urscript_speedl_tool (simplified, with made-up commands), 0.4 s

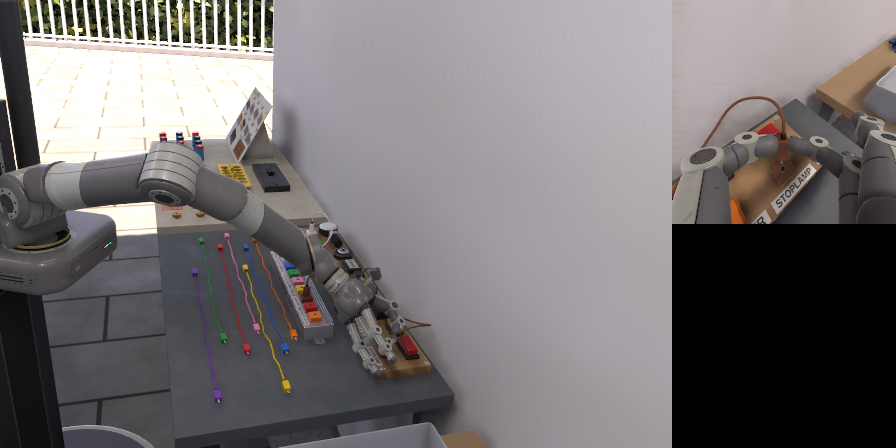R 184 784 1187, 76 56 -32, -43 7 -90, 9, tips 0 -18 157, 30 95 176, 0 14 160, -30 95 176. Base. Camera 863, 2 39 92, 100 -6 0

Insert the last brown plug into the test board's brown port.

speedl(in_tool([-0.035, 0.000, 0.013, 0.01, 0.02, 0.00]), a=5)
rq_move(255)
set_thumb([0.000, -0.003, 0.001])
set_index([0.000, -0.003, 0.000])
set_middle([0.000, 0.003, 0.001])
set_ring([0.000, 0.000, 0.000])
set_base([0.000, 0.000, 0.000])
